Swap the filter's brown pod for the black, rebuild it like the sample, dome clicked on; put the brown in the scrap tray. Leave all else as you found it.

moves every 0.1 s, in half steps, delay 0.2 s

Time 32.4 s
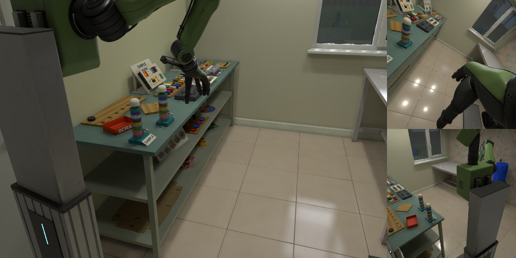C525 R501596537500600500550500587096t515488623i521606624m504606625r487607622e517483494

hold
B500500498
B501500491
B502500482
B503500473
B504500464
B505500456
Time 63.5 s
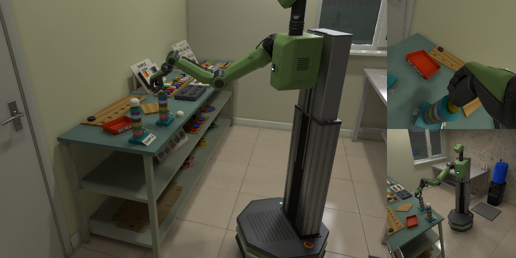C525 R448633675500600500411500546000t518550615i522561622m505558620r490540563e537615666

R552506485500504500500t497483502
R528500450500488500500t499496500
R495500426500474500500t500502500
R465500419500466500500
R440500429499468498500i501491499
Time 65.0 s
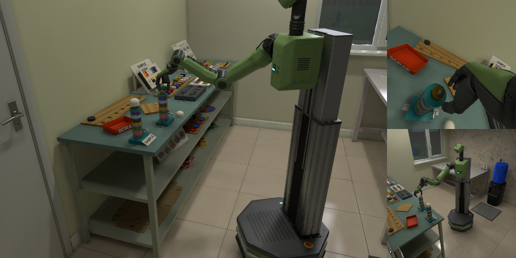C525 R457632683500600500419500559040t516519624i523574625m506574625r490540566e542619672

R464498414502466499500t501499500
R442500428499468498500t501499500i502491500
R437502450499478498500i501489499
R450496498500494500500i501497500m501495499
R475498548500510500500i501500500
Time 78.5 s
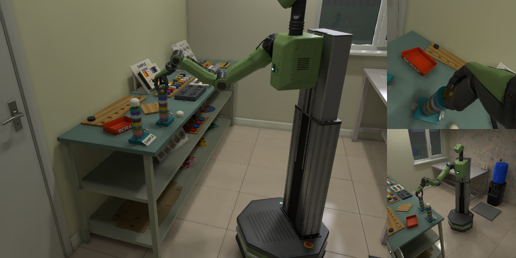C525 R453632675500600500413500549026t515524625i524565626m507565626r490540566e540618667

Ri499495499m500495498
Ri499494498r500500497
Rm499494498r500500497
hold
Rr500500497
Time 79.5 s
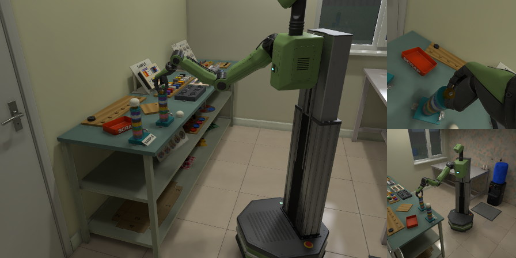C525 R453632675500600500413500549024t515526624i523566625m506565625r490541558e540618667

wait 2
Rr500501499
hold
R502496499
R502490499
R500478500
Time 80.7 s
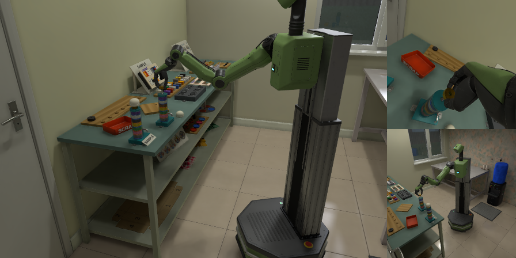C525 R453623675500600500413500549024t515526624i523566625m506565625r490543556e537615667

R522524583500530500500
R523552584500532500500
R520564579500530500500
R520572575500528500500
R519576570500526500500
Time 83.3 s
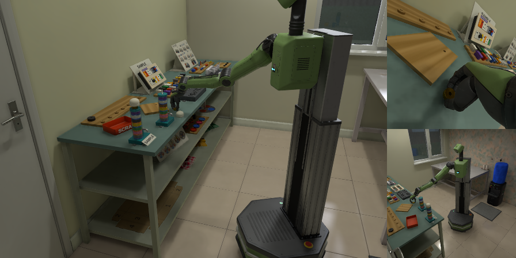C525 R468681733500600500449500586026t514526624i524566626m506566625r490543556e550618686

R499468498500506500500t500493500i500508500m500508500r500499502
R495442489500508500500t500486500i500515500m500515500r500499505
R494420475500508500500t501480500i500521500m500521500r500499506
R489416455500502500500r500499505
R484426435499492498500r500499505
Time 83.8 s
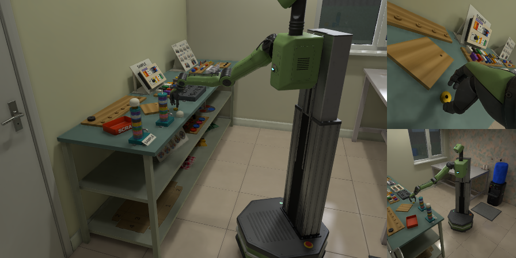C525 R467672731500600500453500588049t514515625i524579626m506579625r490542559e551618687

R480434421499484498500r500499504
R478436417500480500500
R479438415500476500500
R477440416500474500500r500500501
R476440414499472498500
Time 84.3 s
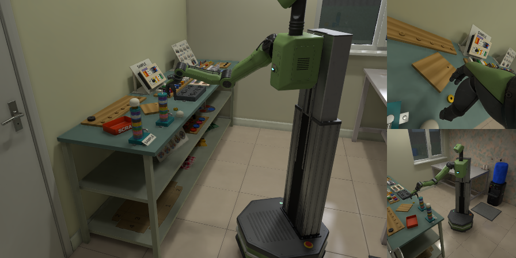C525 R463653713500600500444500583075t515502624i524592626m506591625r490540565e550620685

R477438416499472498500
R479440415500472500500
R479440415500470500500
R479442419500470500500
R479448426500474500500
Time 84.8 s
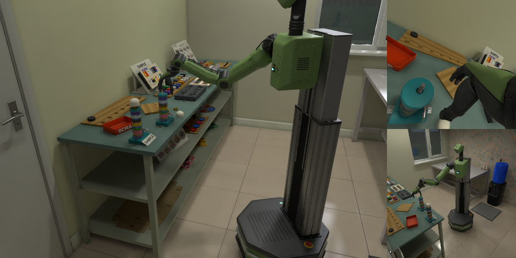C525 R457635688500600500422500563075t515502624i524592626m506591625r490540566e543619675

R483474440500480500500
R489504458500486500500
R494524478500492500500
R498530492
R499520498
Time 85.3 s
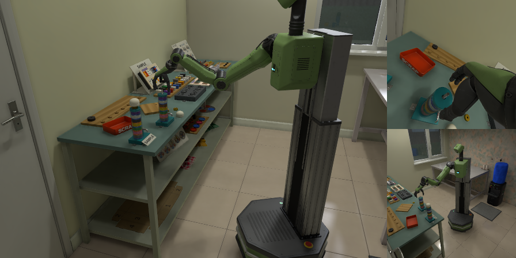C525 R453630675500600500413500549075t515502624i524592626m506591625r490540566e539617668

R500508500
hold
hold
R500514500t500504500i500497500m500496500
R500528500t500505500i500496500m500495500
R502534499t500505500m500495500
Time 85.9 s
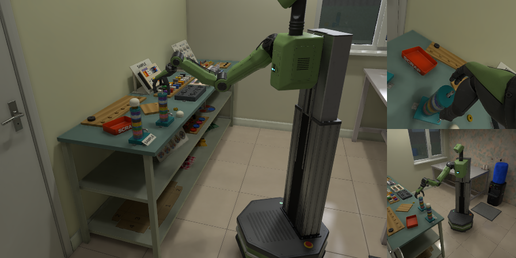C525 R453634675500600500413500549075t515502624i524592626m506591625r490540566e540619667

R502528499500500500500t500505500i500496500m500495500
R502518499t500505500i500496500m500495500
Ri500496500m500495500
Rt500504500i500496500m500495500
Rt500504500i500496500m500495500
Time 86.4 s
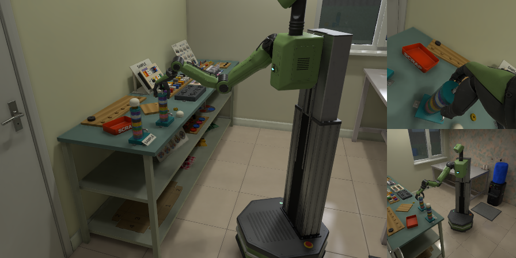C525 R454640675500600500413500549061t515509624i524586626m506584625r490540566e543622667

Rt500504500i500495500m500495500
Rt500499500i500495500m501500500
Ri500495500
Rt500504500i499499500m500498500
Rt500511499i499498499m500495499r500500498
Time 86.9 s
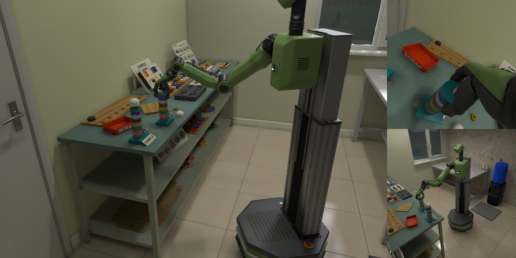C525 R454641675500600500413500549054t515511624i524579626m506580625r490540566e543622667

Rt501517498i499495499m500492498r500500497
R500492500i499494499
R500484500t501515498i499492499m500491498r500500497
R500484500r500500497
hold
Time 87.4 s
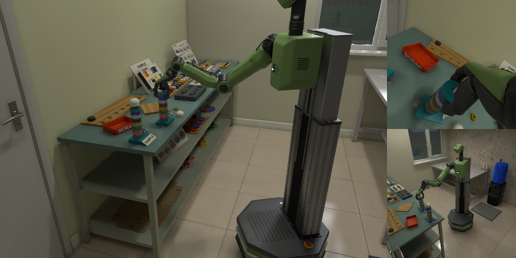C525 R453640675500600500413500549051t515514624i524580625m506579625r490540563e543622667

Rr500500497
hold
R500496500
R500482500r500501497
R500466500
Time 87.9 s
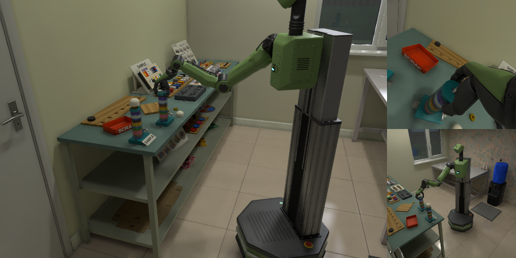C525 R453638675500600500413500549050t515514624i524579625m506578625r490541559e542621667

R499442498
R502424499t500515498r500501499
R502414499
R500414500
R500412500500498500500
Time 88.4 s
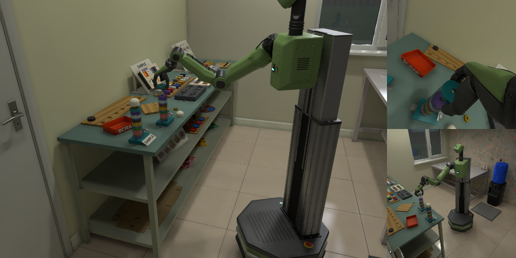C525 R454625675500600500413500549050t515514624i524579625m506578625r490542556e538617667

R500412500500496500500
R500414500500494500500
R500416500500494500500
R500416504500494500500
R501424513
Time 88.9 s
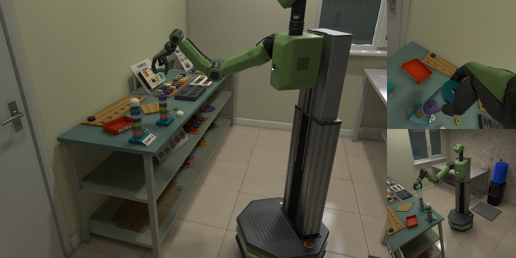C525 R453602675500600500411500546050t515514624i524579625m506578625r490542556e531604667

R500450539500506500500
R501484567500516500500
R500524582500522500500
R500556582500526500500
R503580571500526500500
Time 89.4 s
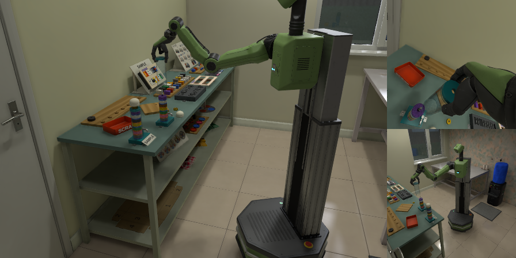C525 R453590685500600500414500551050t515514624i524579625m506578625r490542556e527592670

R502588557501524502500
R503594547501522502500
R503598540500518500500
R502600538500516500500
R501602537500514500500
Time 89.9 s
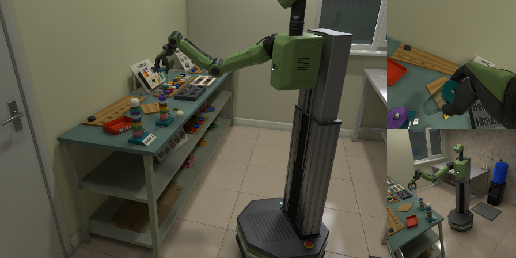C525 R454612701500600500427500568050t515514624i524579625m506578625r490542556e534601679

R502602534500510500500
R503596531500508500500
R502582522
R502564511
R501540502
